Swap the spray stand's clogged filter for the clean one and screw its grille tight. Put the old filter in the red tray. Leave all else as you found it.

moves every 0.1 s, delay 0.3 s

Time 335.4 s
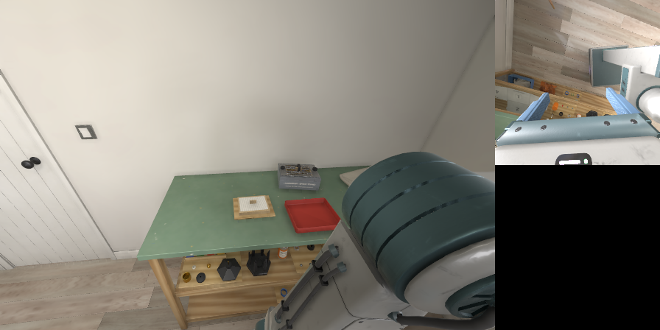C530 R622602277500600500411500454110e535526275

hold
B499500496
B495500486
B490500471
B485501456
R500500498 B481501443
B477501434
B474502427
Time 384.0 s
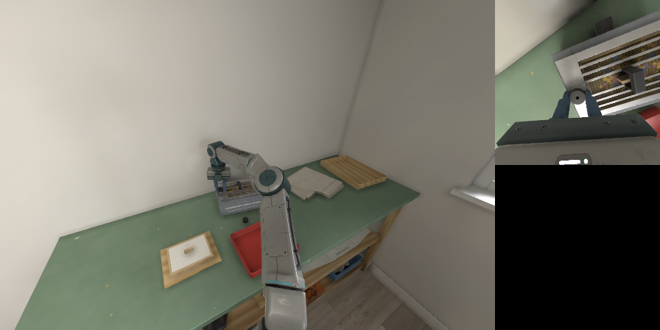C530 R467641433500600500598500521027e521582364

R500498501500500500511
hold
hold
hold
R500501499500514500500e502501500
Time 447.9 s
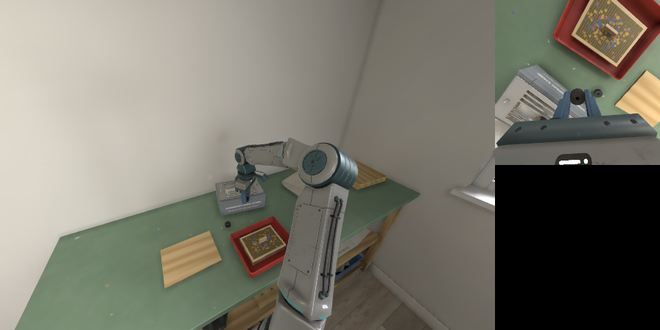C530 R501628408500600500486500401026e546551335

R516500550501439500500e497541536
R517501551501440500500e489541535
R517502549501443500500e481539533
R515502546501446499500e474539531
R512507537501456499500e474534525
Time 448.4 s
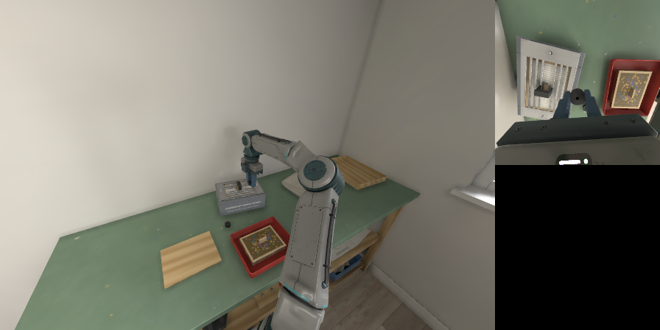C530 R508624428499600499572500431026e547570351

R508513526501468499500e479527518
R505513515501482500500
hold
hold
hold
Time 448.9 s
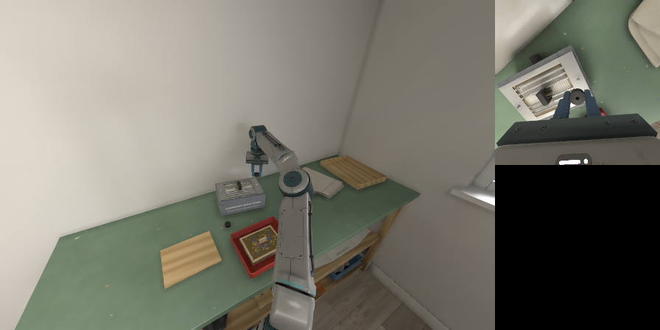C530 R514627446500600500600500499026e537584362

hold
hold
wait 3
R500509500
R499518500
R500524500
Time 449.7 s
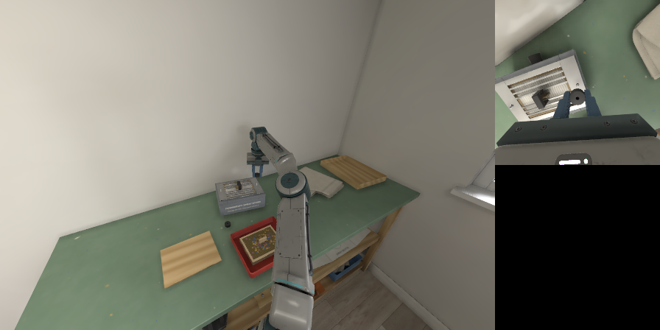C530 R515628446500600500600500502026e537585363

R500522499
R500517499500500500500
R500511500
R499508500
R500508500
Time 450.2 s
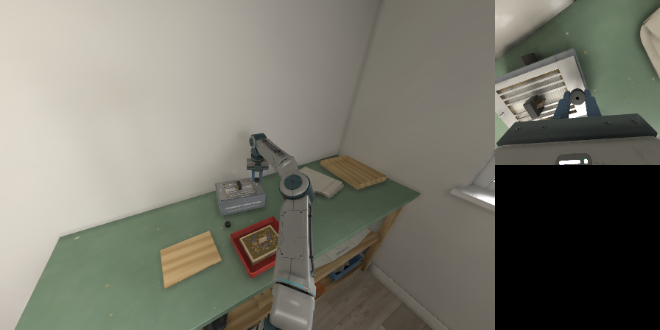C530 R514639446500600500600500502026e540587363

hold
hold
hold
R500501500500524500500
R500500500500549500500
R499500500500562500500e499497499
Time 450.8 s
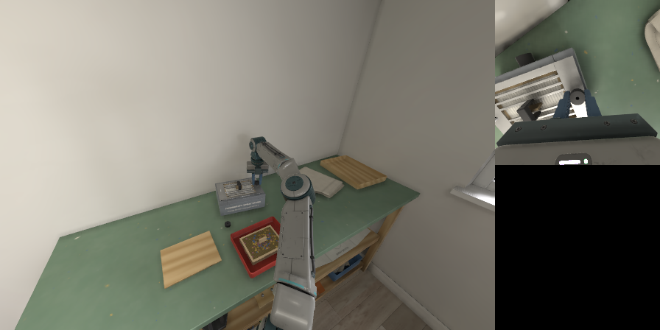C530 R515641446500600500600500502026e541588363

R499500500499563500500
R499501500499563500500
R499501500500563500500
R499501500500563500500
R499501500500564500500e497496499
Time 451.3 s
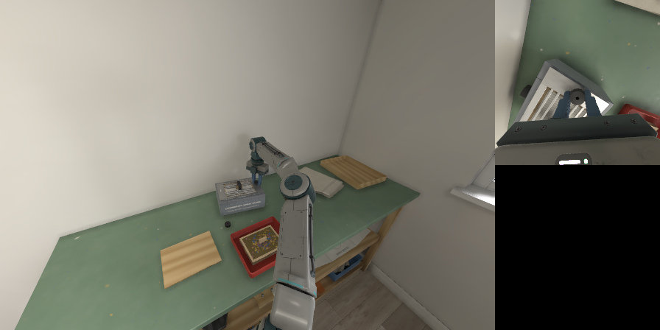C530 R515641446500600500567500425026e540586362

R499501500500564500500
R499501500500563501500
R499501500500563500500
R499501500499563500500e495497499
R499501500500563501500
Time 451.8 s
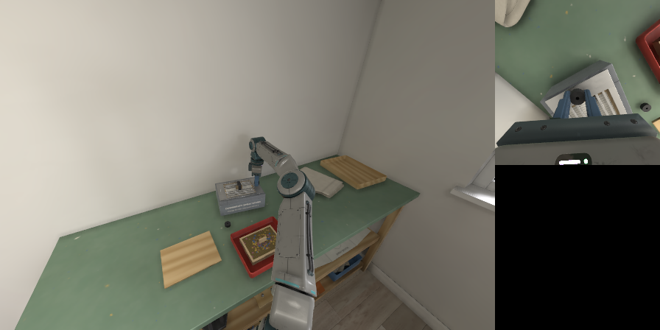C530 R515641446500600500453500412026e538583362

R499502500500563500500
R499502500500563500500
R499502500500563501500e497497500
R499502500500563501500
R499502500500563501500
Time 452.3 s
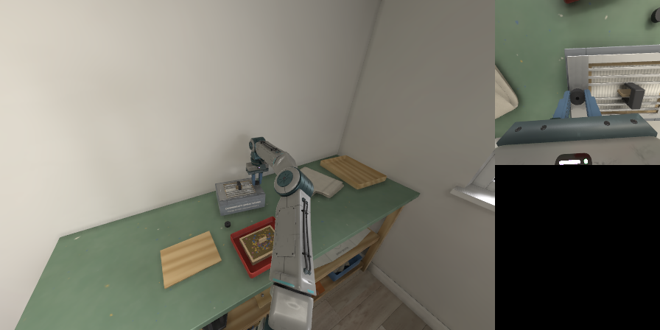C530 R515641446501600500400501490026e535580361

R499502500500564500500
R499502500500564500500
R499502500500563501500e496496499
R499502500500563500500
R499503500500563500500
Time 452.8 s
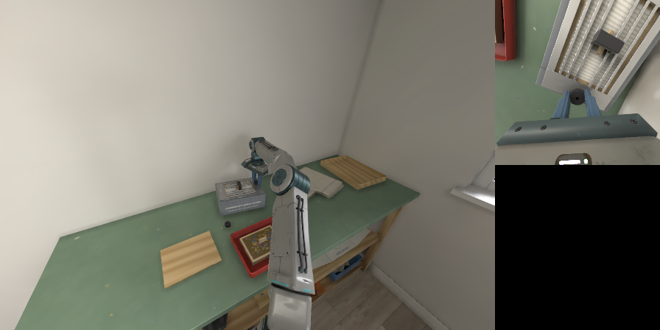C530 R515641447500600500446500584026e531577360

R499503500500563500500
R499503500500563500500e494497499
R499503500500559500500
R499503500500539500500
hold
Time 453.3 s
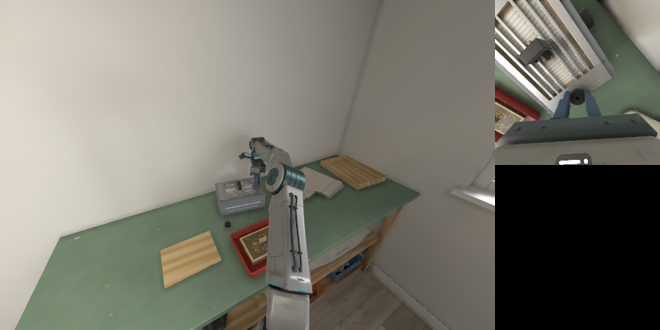C530 R515641447500600500551500586026e527575360

hold
R499503500500500500500
hold
hold
R499503500500499500512
hold
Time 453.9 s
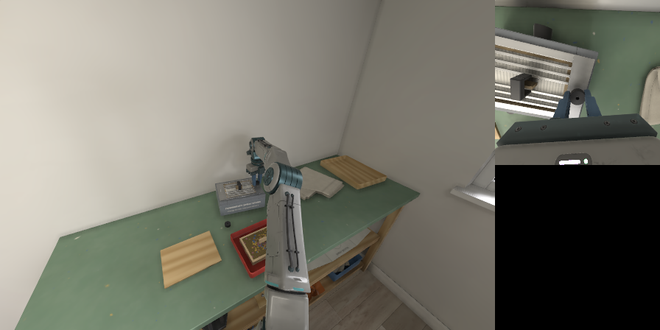C530 R515641447500600500584500555026e526575360

hold
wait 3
R501498499500486500500
R501496500500463500500
R501496500500444500500
R500498500500437501500e510505502
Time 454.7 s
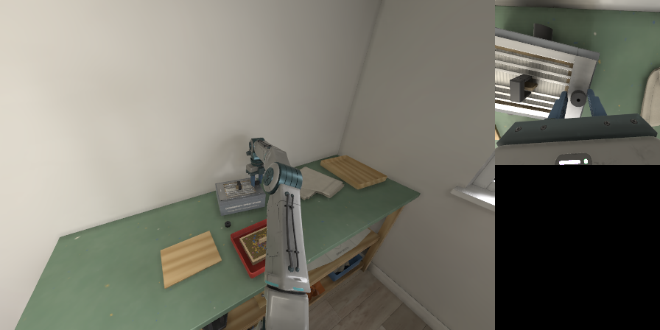C530 R514641446500600500580500560038e527575360

R500500500500435500500
R501500500500435500500
R500500500500435500500
R500500500500436500500e509507502
R500500500500436500500
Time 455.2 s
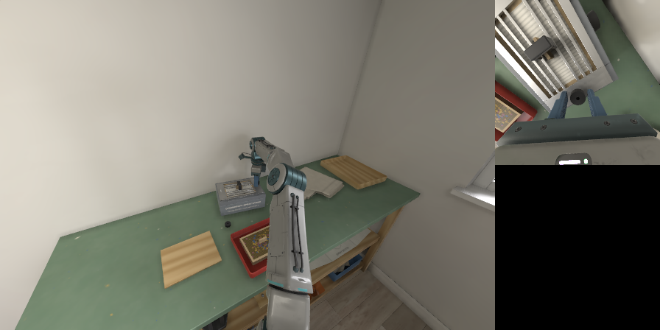C530 R514641446500600500488500599038e530576360

R500500500500436500500
R500500500500436500500
R500500500500436500500e507507502
R500500500500435500500
R500500500500435500500
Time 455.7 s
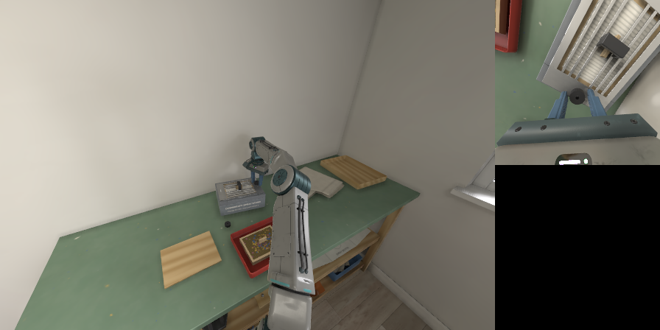C530 R515640446500600500410500543038e534579361

R500500500500435500500
R500500500500436500500e506507502
R501500500500436500500
R500500500500436500500
R499500500500436500500
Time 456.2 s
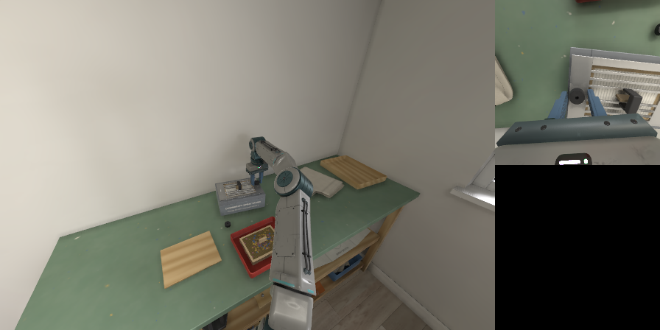C530 R515641446500600500430500429038e537582361

R499500500500436500500e505507500
R500500500500435500500
R500500500500435500500
R500500500501436500500e506506501
R500500500501436500500
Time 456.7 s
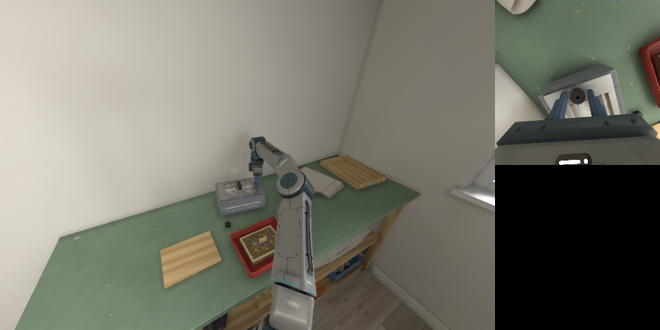C530 R514641446500600499533499406038e539585362

R501500500500446500500
R500500500500463500500
R500500500500481500479
R500500500500493500500
R500500500500498500500
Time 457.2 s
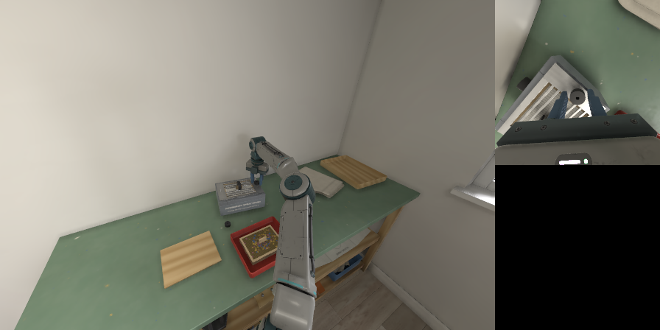C530 R515640446500600500596500473038e540587363

hold
R500500500500513500500
R500500500500535500500
R500500500500553500500e499498500
R499500500500560500500
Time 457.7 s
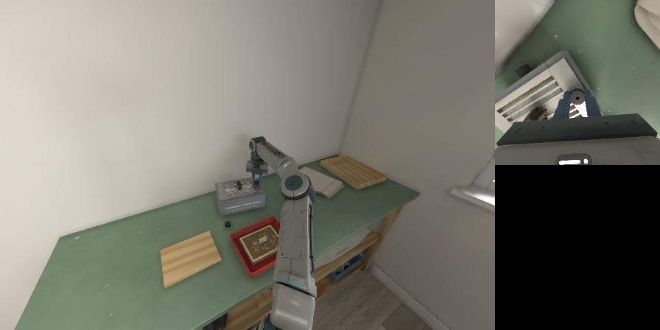C530 R515641446500600500597500475026e540587363

R499500500500561500500
R499500500500561500500
R499500500500561501500
R500500500500561501500e498496499
R500500500500560500500
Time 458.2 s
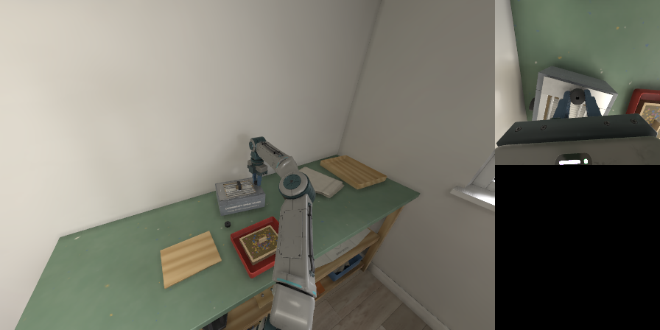C530 R515641446500600500532500405026e539585362

R500500500500560500500
R499500500500561500500e496496499
R499500500500561500500
R499500500500561501500
R499500500500561500500
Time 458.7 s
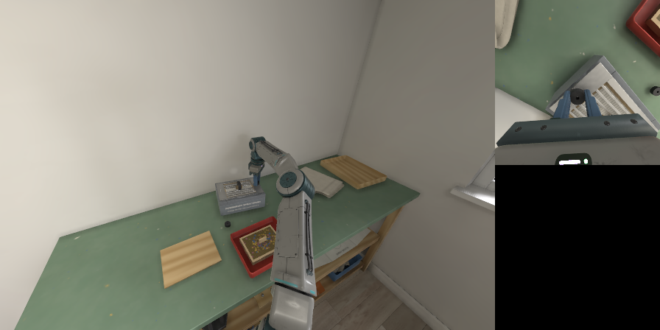C530 R515641446500600500442500419026e537582361

R499500500500561500500
R500500500500560501500e497496500
R500500500500560501500
R500500500500561500500
R500500500500561500500
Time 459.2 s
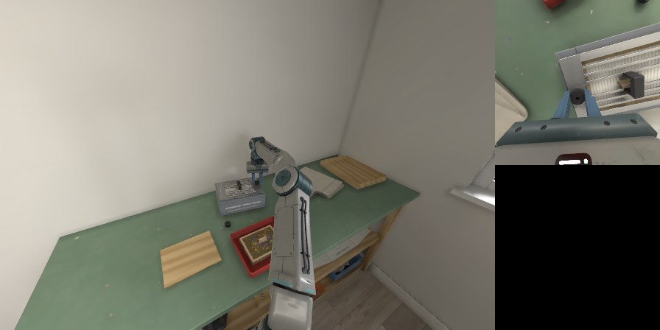C530 R515641446500600500402500521026e534579361

R499500500500561500500e495497499
R499500500500561500500
R500500500500561500500
R500500500500561500500
R500500500500561500500
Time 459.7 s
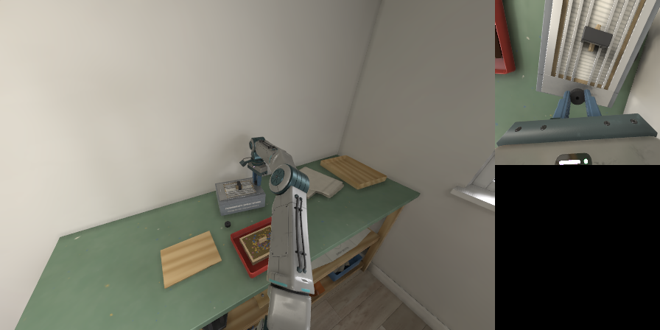C530 R515641446500600500461500592026e531577360

R500500500500560500500e495497499
R500500500500560500500
R500500500500548500500
R500500500500526500500
hold
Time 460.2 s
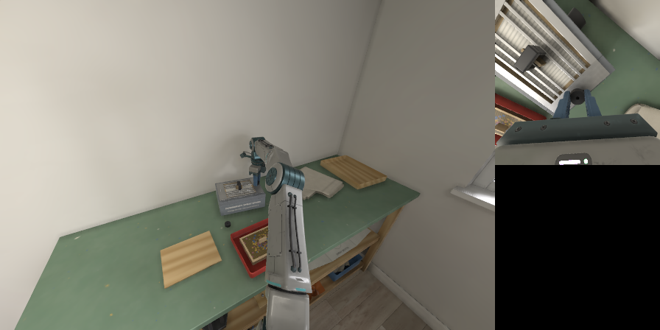C530 R515640446500600500569500573026e527575360

hold
hold
R500500500500500500512
hold
hold
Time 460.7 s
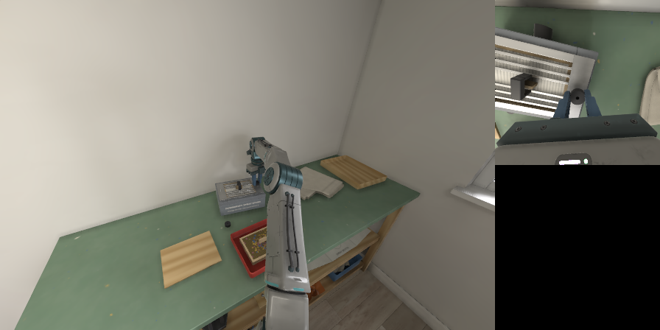C530 R515640446500600500583500555026e527574360

hold
R500500499500487500500
R500500500500463500500
R500500500500444500500
R500500500500436500500e510505502
R500500500500435500500
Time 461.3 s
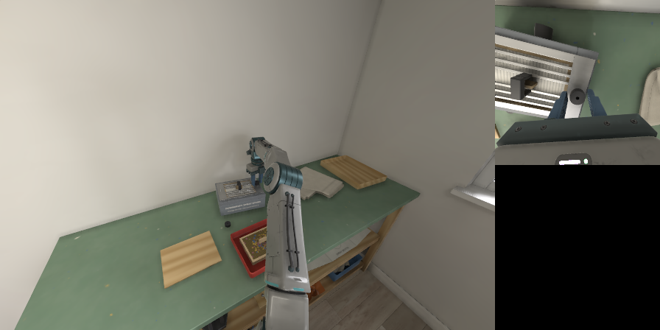C530 R515641446500600500576500564038e527574359

R500500500500435500500
R500500500500436500500
R500500500500436500500e509507502
R500500500500436500500
R500500500500436500500
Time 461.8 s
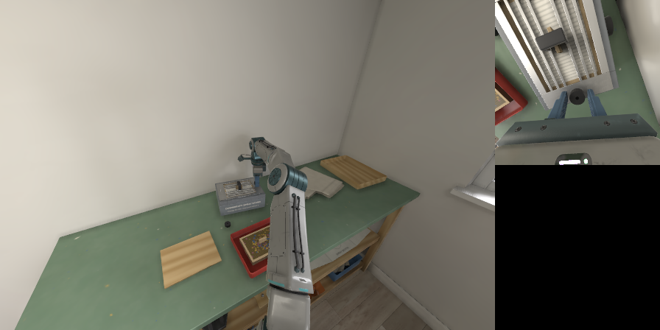C530 R515641446500600500477500597038e531577360

R500499499500435500500
R500500499500435500500e508507503
R500500500500436500500
R500500501500436500500
R500500500500436500500
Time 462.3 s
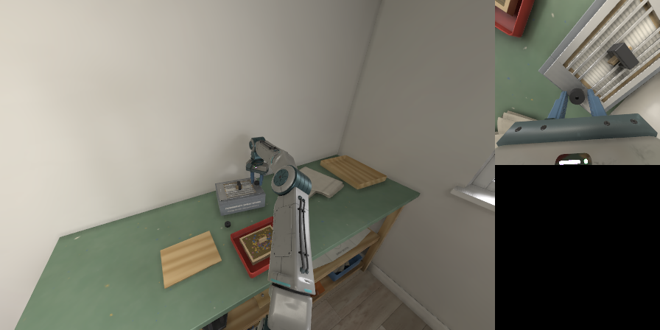C530 R515641446500600500401500510038e535580361

R500500500500435500500e506508501
R500500500500435500500
R500500500500436500500
R500500500501436500500
R500499500501436500500e506506501
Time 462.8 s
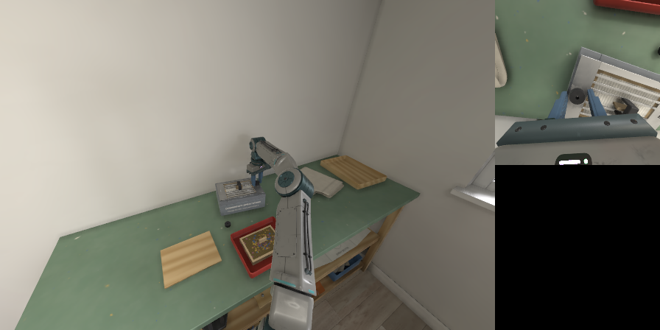C530 R515641446500600500447500415038e538583362

R500499500500435500500
R500500500500435500500
R500500500500436500500
R501500499501436500500e506506502
R500500500500446500500
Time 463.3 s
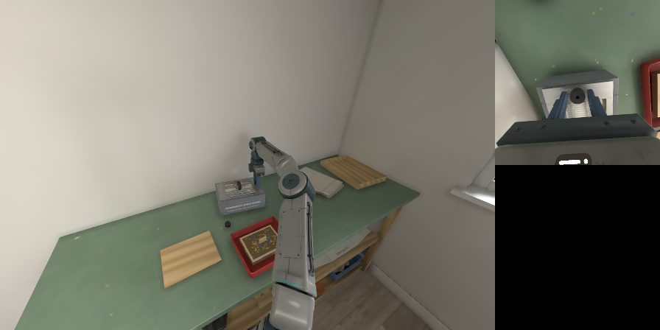C530 R514641446500600500554500416038e539586362

R500500500500463500500
R499499500500481500479
hold
hold
R500500500500500500500
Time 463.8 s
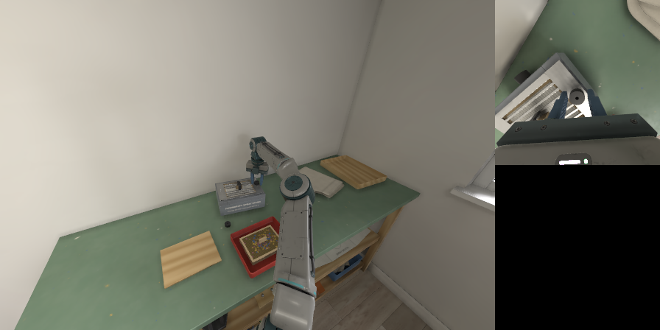C530 R515641446500600500598500479036e541588363

R500500500500512500500
R500500500500535500500
R500500500500553500500
R500500500500560500500e498496500
R500500500500561500500
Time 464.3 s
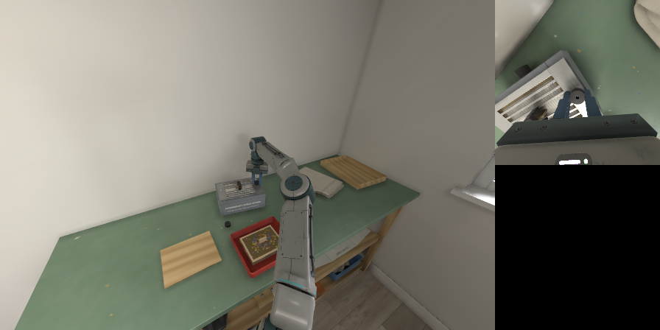C530 R515641446500600500592500460026e540587363

R500500500500561500500
R500500500500561500500
R500500500500560500500e497497501
R500500500500560500500
R500500500500561500500
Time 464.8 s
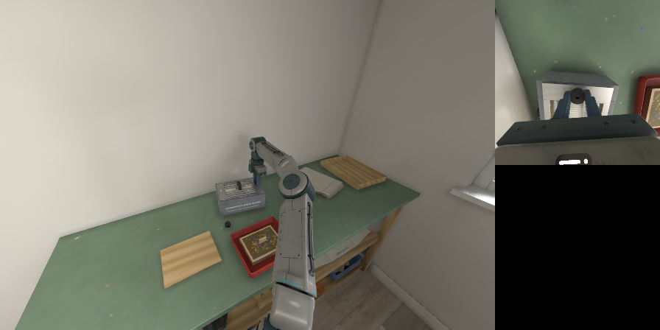C530 R515641446500600500511500401026e539584362

R500500500499561500500
R500500500499561500500
R500500500499561500500e496498499
R500500500499561500500
R500500500500561500500
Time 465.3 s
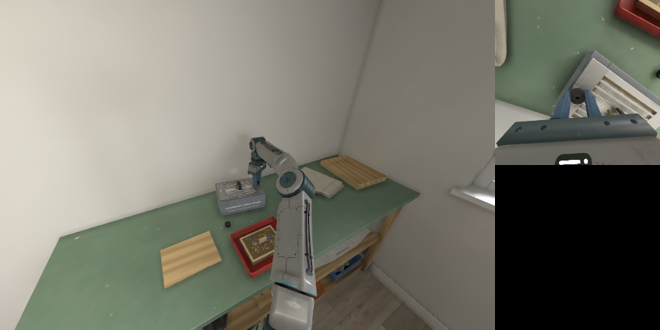C530 R515641447500600500426500433026e536581361

R500500500500561500500
R499500500500560500500
R499500500500560500500e495496499
R500500500500561500500
R500500500500561500500
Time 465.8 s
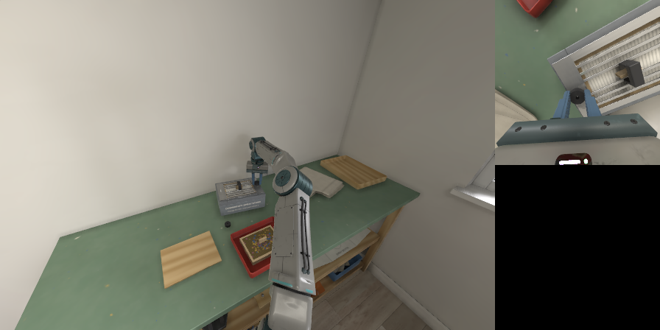C530 R515641446500600500405500532026e534579361

R500500500500561500500
R500501500500561500500e494496499
R500501500500561500500
R500501500500560500500
R500501500500560500500
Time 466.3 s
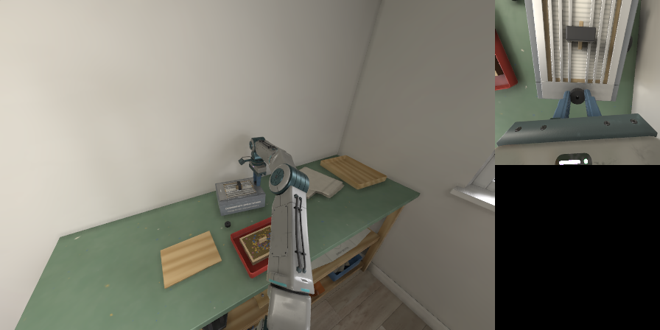C530 R515641446500600500481500598026e530576360

R499501500500561500500e494498500
R499501500500548500500
R500500500500526500500
hold
hold
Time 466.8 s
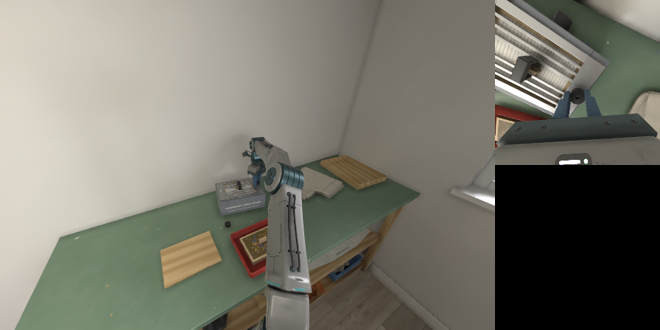C530 R515640446500600500580500561026e527575360

hold
R499500500500500500512
hold
hold
hold
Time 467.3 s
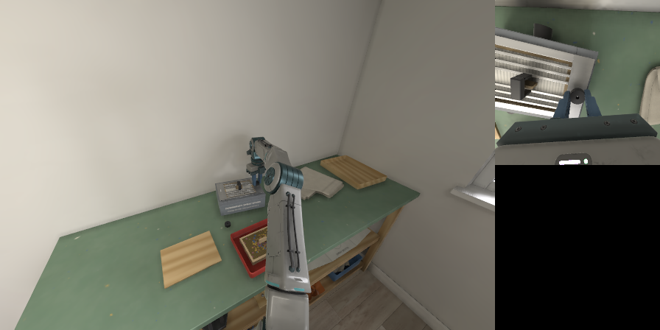C530 R515641446500600500584500555038e527574360

R501500500500486500500
R500500500500462500500
R500500500500444500500
R500500500500437500500
R501500500500436500500e510506502
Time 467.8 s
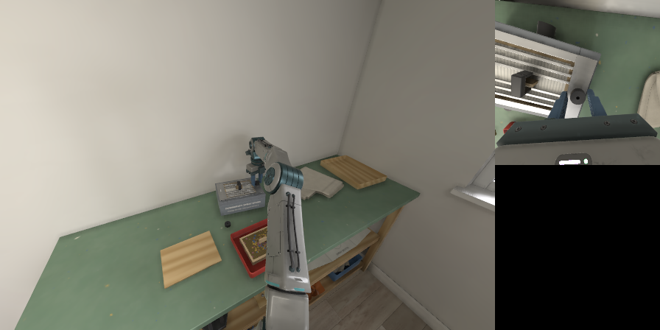C530 R514641446500600500561500579038e527575360

R500499500500435500500
R500499500500435500500
R500500500500436500500
R500501500500436500500e509507502
R501500500500436500500
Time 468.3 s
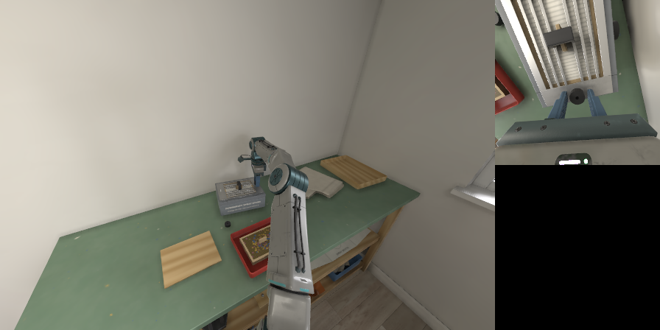C530 R514640446500600500456500590038e531577360

R500500499500435500500
R499500499500435500500
R500500500500436500500e506507503
R501500501500436500500
R500500500500436500500
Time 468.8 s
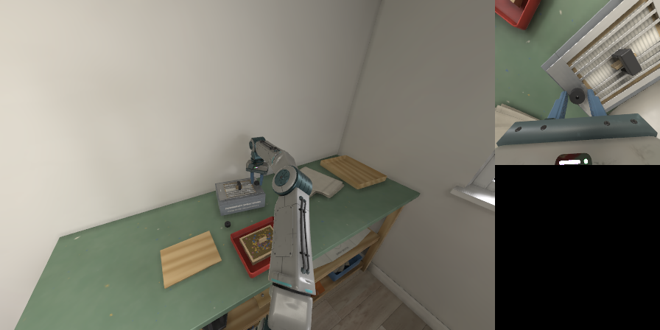C530 R515641446500600500401500510038e535579361

R500500500500435500500e505507502
R500499500500435500500
R500500500500436500500
R499500500501436500500e505506501
R500500500501436500500
